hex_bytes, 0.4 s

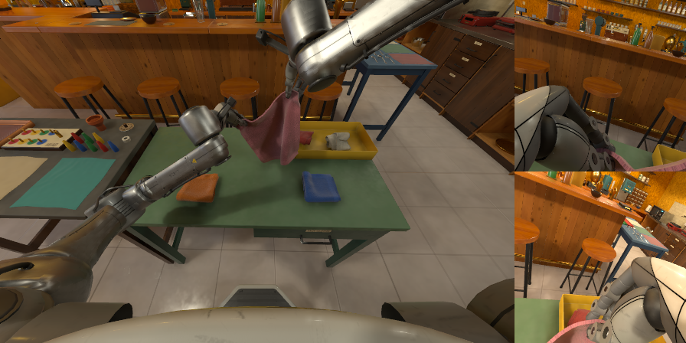R 102 252 530, -12 97 21, 50 -12 85, 0, tips 17 44 134, 26 58 136, 6 56 134, -11 52 132. L -53 359 534, 62 66 42, 48 9 -87, 0, tips 17 -40 136, 25 -54 136, 7 -54 137, -11 -52 132. Base. Head 0 50. Camera 1416, 0 77 64, 100 0 0

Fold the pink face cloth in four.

7987FA87983489A61DFFF8008008008008008008008008008008008008197D874273B656945FFF800800800800800800800800800800800800800800800800800
